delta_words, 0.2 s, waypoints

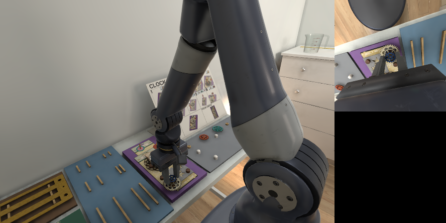R -19 474 453, 0 100 0, -77 0 -64, 31. Base. Camera 537, -3 46 89, 100 7 0

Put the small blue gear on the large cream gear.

R up 1 away 1 tipaway 0 close 31 B501500500
